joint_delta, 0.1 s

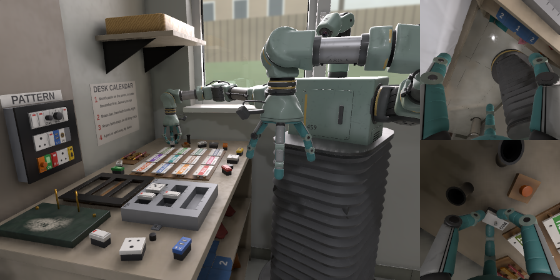R joints 76 103 -88 52 -111 99 45, 137 -818 32, 0 0 -100, 60 80 0, 25, tips 0 -19 147, 19 11 147, -18 10 147. L joints 112 20 -95 91 -106 112 -56, 489 56 198, 0 0 -100, 0 -100 0, 142, tips 0 82 147, 71 -41 147, -71 -41 147. Torso joints 240. Base. Camera 1016 361 398, -68 -69 -24, -70 71 -3

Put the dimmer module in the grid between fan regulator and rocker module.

R500500500500500500500483t500508496i486492494m514493493 B500500500
